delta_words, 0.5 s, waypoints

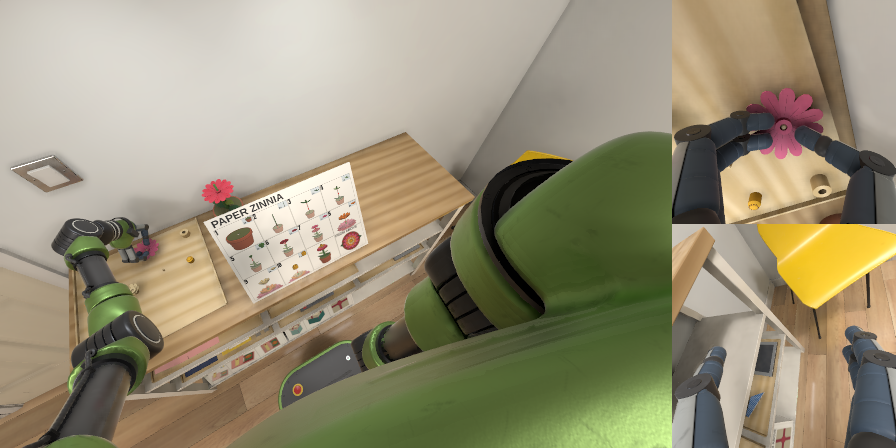R 442 859 368, 42 63 65, 62 33 -71, 126, tips 0 -75 146, 12 74 147, -12 74 147. L -635 775 378, 0 100 3, -1 -3 100, 20, tips 0 19 130, 12 -18 131, -12 -18 131. Base. Camera 1659, 0 85 53, 100 0 0

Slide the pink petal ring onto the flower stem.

R right 0 L down 4 tipaway 0 close 9t500495500i500505500m500505500 B500500500
